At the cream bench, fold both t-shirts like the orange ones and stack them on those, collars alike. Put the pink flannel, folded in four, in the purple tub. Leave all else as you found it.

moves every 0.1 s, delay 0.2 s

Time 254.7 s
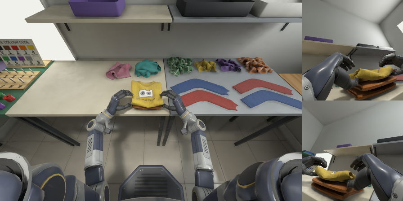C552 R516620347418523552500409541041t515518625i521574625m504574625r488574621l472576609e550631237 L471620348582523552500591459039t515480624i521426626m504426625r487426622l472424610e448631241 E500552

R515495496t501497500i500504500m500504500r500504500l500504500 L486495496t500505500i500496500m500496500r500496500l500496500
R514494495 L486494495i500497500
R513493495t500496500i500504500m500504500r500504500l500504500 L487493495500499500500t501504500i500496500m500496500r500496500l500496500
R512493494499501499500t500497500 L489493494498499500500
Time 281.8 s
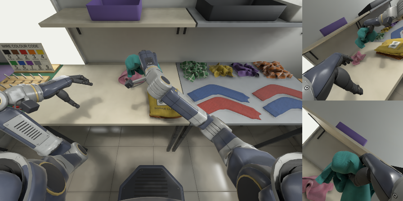C552 R488579374480564574484423562009t518541622i520565626m504565625r487559622l472560609e569608297 L427587329530591528465538414093t515507624i521399626m504399625r488399622l472399604e422620273 E500552

B489560500
B488563501
B488565501
B488567500
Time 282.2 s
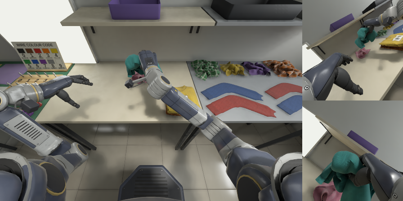C552 R488579374480564574484423562009t518541622i520565626m504565625r487559622l472560609e570607297 L427587329530591528465538414093t515507624i521399626m504399625r488399622l472399604e424620273 E500552

B488568500
B488569500
B489568500
B489566500
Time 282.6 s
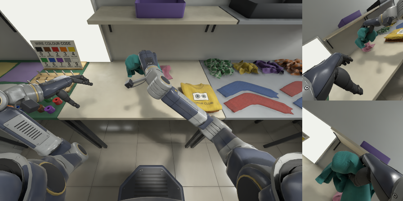C552 R488579374480564574484423562009t518541622i520565626m504565625r487559622l472560609e570608297 L427587329530591528465538414093t515507624i521399626m504399625r488399622l472399604e424620273 E500552

B489564500
B489561500
B490557500
B491552501
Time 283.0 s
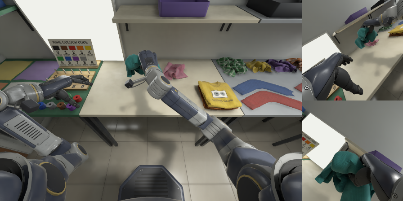C552 R489579374480564574484423562009t518541622i520565626m504565625r487559622l472560609e570608297 L427587329530591528465538414093t515507624i521399626m504399625r488399622l472399604e424620273 E500552

B492547501
B493541500
B494534499
B495528500
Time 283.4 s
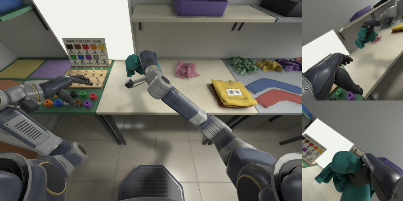C552 R489579374480564574483423562009t518541622i520565626m504565625r487559622l472560609e570608297 L427587329530591528465538414093t515507624i521399626m504399625r488399622l472399604e423620273 E500552

B496521500
B497513500
B499506500
hold
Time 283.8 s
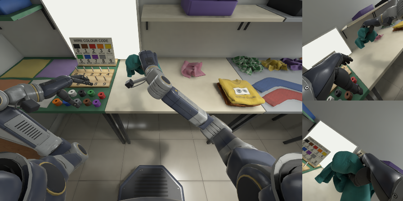C552 R489579374480564574483423562009t518541622i520565626m504565625r487559622l472560609e568608297 L427587329530591528465538414093t515507624i521399626m504399625r488399622l472399604e422620273 E500552

L502499499
hold
hold
hold
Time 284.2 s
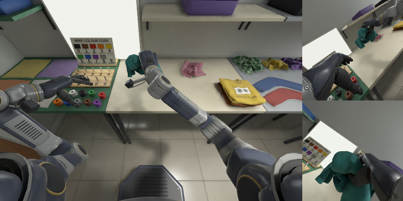C552 R489579374480564574484423562009t518541622i520565626m504565625r487559622l472560609e566608296 L427587329530591528465538414093t515507624i521399626m504399625r488399622l472399604e420620272 E500552

R501499499
hold
R502497499 L502497499
R501493499e500493500 L501492499e500493500
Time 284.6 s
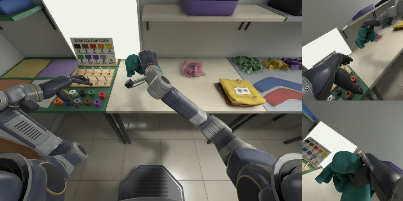C552 R489579374480564574484423562009t518541622i520565626m504565625r487559622l472560609e567608296 L427587329530591528465538414093t515507624i521399626m504399625r488399622l472399604e420620272 E500552

R500487499e500487500 L501487499e501487499
R501482498e500482499 L501482499e501482499
R501478498e500480500 L501478499e500479501
R501473499e499476503 L501473499e497476504
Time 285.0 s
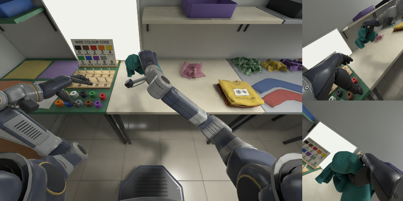C552 R489579374480564574484423562009t518541622i520565626m504565625r487559622l472560609e567608297 L427587329530591528465538414093t515507624i521399626m504399625r488399622l472399604e420621272 E500552

R501474499e499477503 L501475499e498477503
R501477499e499479501 L501478499e500479501
R500479499e500480500 L501479499e501480500
R500479499e500480500 L501479499e500480500
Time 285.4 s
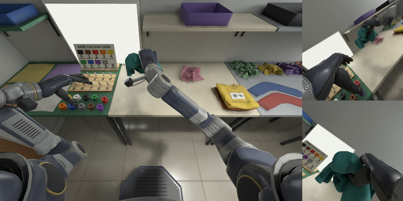C552 R489577374480564574484423562009t518541622i520565626m504565625r487559622l472560609e567608297 L427586329530591528465538414093t515507624i521399626m504399625r488399622l472399604e419621273 E500552

R501479498e500480500 L500478499e500480501
R501480498e500481499 L500479499e500480500
R501479499e500480500 L501480498e501480500
R501480499e500480500 L501481498e501481499
